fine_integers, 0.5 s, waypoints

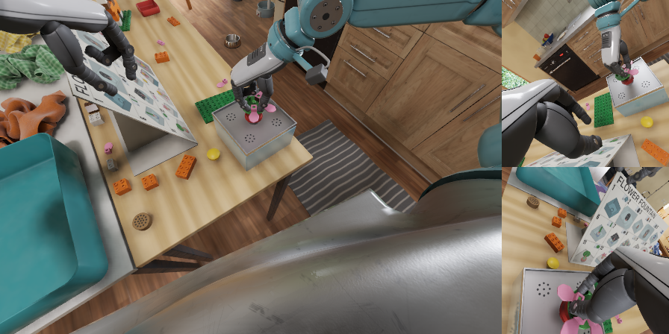R 443 -164 156, 1 -7 -100, 50 86 -5, 6, tips 16 30 125, 16 58 126, 7 45 63. L 469 53 280, 2 -3 -100, -53 85 -4, 11, tips 15 -28 124, 15 -66 125, 7 -43 74. Base. Camera 146 -26 490, 42 -19 -89, -41 -91 0
44311,-16437,15552,8086,30056,-992,636,1551,3004,12497,1639,5826,12556,651,4454,6296,46873,5280,28021,-8542,30068,-587,1146,1489,-2788,12448,1532,-6560,12518,656,-4308,7372,0,0,0

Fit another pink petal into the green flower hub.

43504,-18381,19959,8589,29966,-983,1200,1547,2718,12498,1539,6624,12555,652,4351,7147,54449,16247,29975,-2362,30714,-663,1135,1495,-2748,12447,1519,-6533,12511,652,-4318,7393,-4,-2,1
